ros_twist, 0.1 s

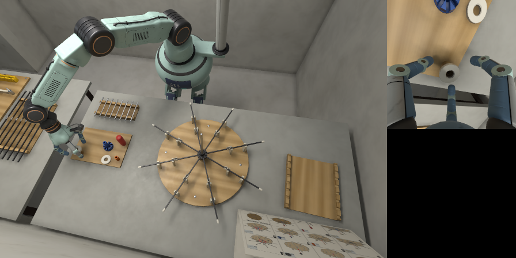R 532 -352 54, 19 19 -96, 98 -9 18, 81, tips 0 -48 146, 42 25 147, -42 24 147. Base. Camera 794 286 929, -46 -14 -88, -19 98 -5

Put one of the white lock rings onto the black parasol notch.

twist: {linear: {x: -0.001, y: 0.015, z: 0.019}, angular: {x: 0.52, y: -0.54, z: 0.09}}
gripper: {position: 0.082}
thumb: {thumb_x: 0.000, thumb_y: 0.000, thumb_z: 0.000}
index: {index_x: 0.000, index_y: 0.000, index_z: 0.000}
middle: {middle_x: 0.000, middle_y: 0.000, middle_z: 0.000}
cmd_vel: {linear: {x: 0.000, y: 0.000}, angular: {z: 0.00}}
